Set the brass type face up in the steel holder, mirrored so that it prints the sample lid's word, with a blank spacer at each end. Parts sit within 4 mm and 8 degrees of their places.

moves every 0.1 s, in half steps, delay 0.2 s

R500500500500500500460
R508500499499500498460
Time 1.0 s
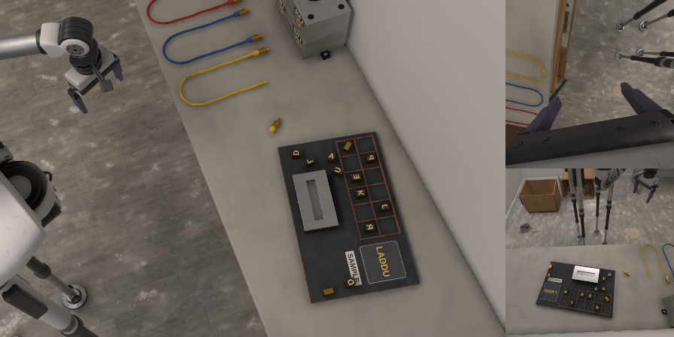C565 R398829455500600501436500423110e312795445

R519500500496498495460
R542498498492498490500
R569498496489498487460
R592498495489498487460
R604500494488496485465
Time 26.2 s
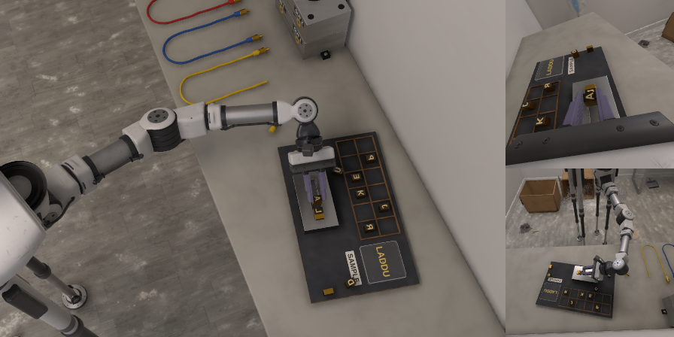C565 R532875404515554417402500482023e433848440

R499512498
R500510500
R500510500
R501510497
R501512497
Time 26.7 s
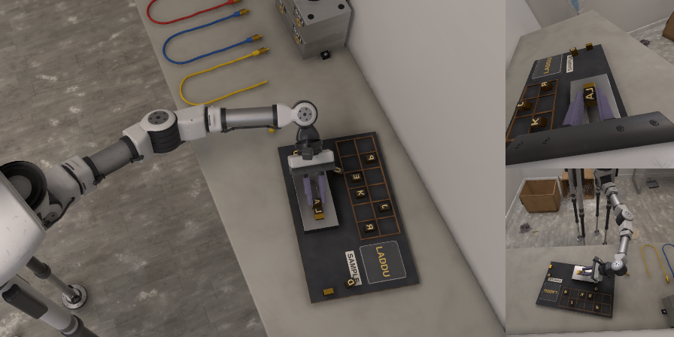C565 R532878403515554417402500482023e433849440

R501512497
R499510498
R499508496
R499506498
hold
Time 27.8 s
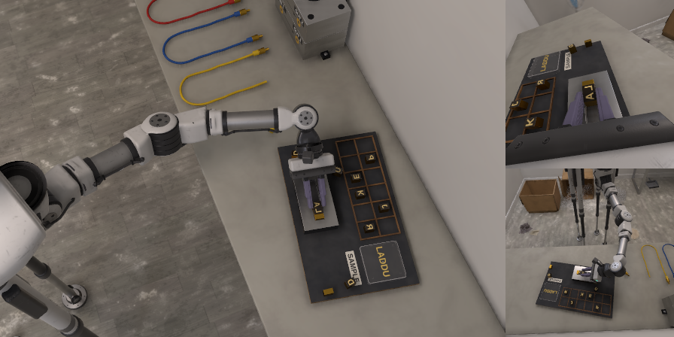C565 R532882402514555418402500483023e434850438

hold
hold
hold
R499488498
R501474497
R504460488500496500500
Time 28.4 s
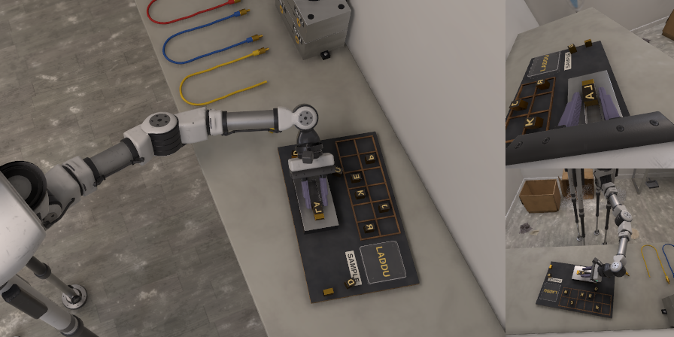C565 R532882402515555418402500483033e434851438

R510458475500492500500
R519470453500490500500
R529484432500488500500
R535496413500486500500
R538498405500484500500
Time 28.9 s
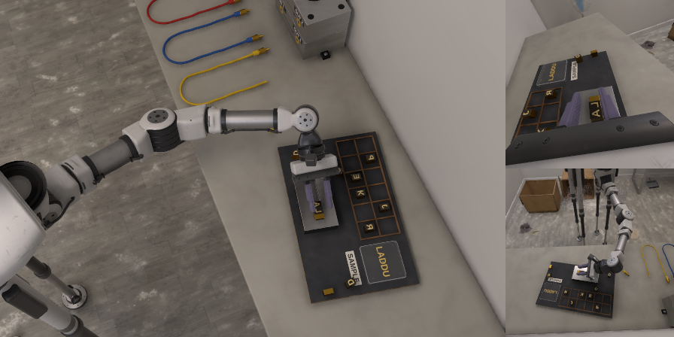C565 R535873395519555419403500477033e433848440

R539500401498484501500
R539500401497484499500
R539506403499486498500
R537512408500486500500
R532522418500486500500
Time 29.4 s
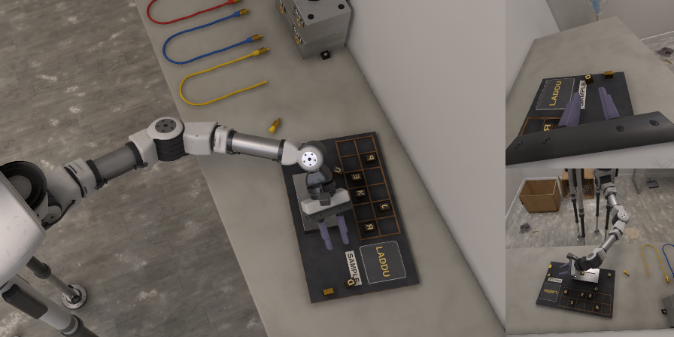C565 R544873371530555422407500464033e438849434

R525528434500486500500
R518528455500488500500
R512518474
R507510489499496498500
hold
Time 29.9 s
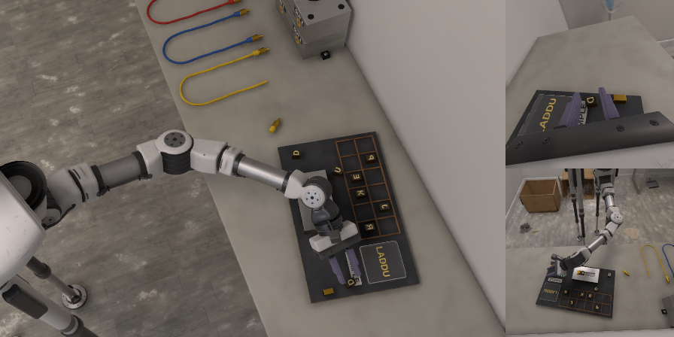C565 R551879353538555426411500454033e443850426

hold
hold
hold
R503506501
R504514501502502499500
R504522499
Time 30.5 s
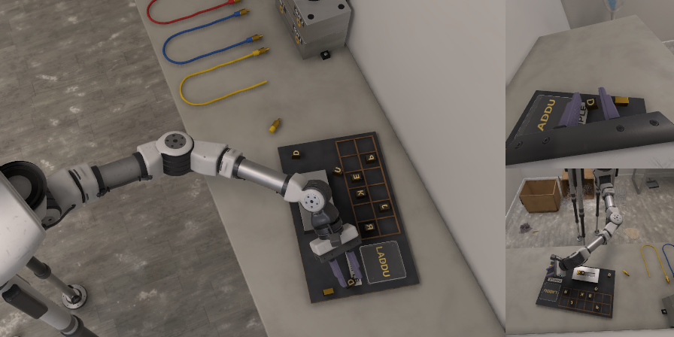C565 R551880353539554426412500453033e443851425

R504524499
R502524499
R500520500
R500512500
R501506502
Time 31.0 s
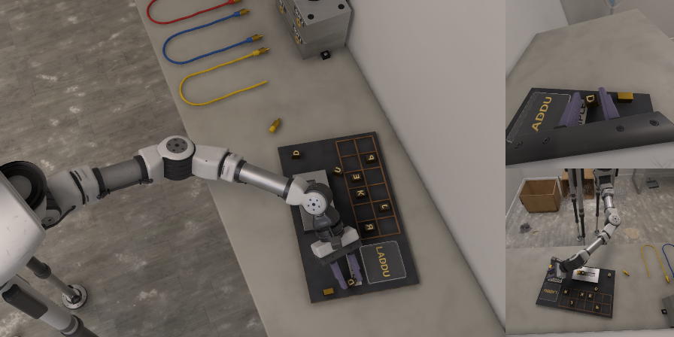C565 R552885353539555426411501454033e443853423

hold
hold
R500500500500500500478
hold
hold
hold
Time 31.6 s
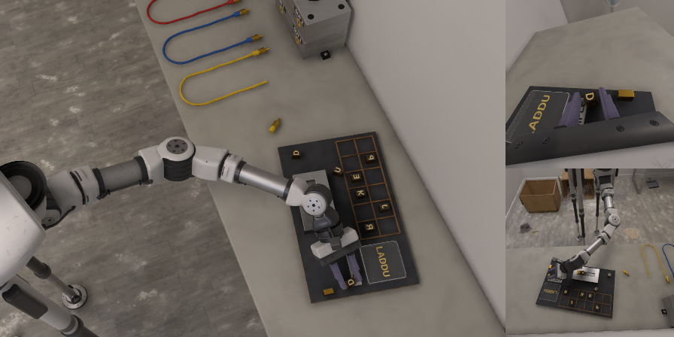C565 R552887353539555426411501454033e443854423

hold
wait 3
R500482500
R498462501
R496440512500504500500
R489436527500508500500
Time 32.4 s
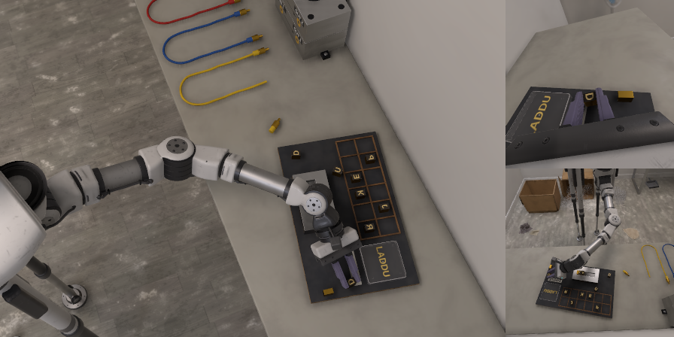C565 R552884353539555426411501454023e443854423

R479446554498510501500
R468468577498512501500
R463486598500514500500
R459496604500516500500
R456500609500516500500
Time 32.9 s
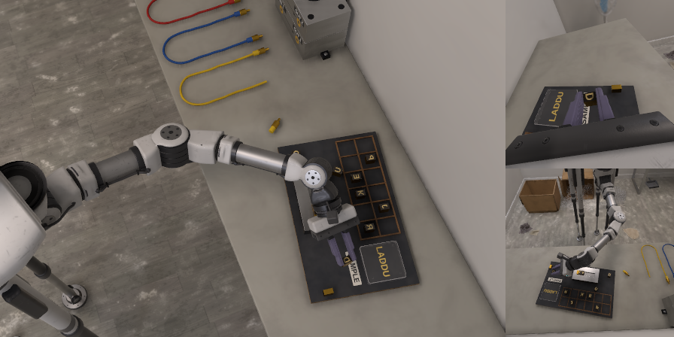C565 R548873363534555423408500460023e441848429

R456500609500514500500
R456502609501514502500
R459506604501516502500
R465510591500516500500
R471512574500512500500
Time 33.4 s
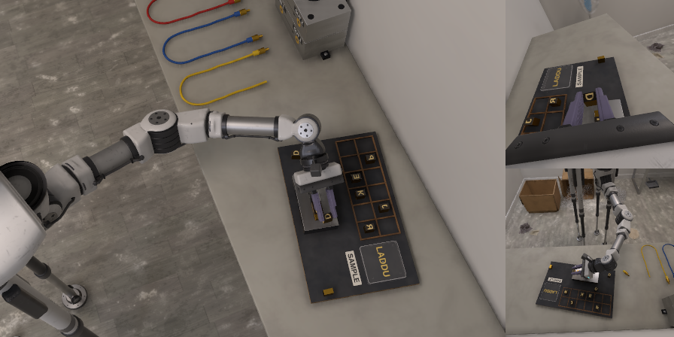C565 R536872393522555419404500473023e434849439

R480510550500510500500
R487506530
R494504513500504500500
R498504507
hold
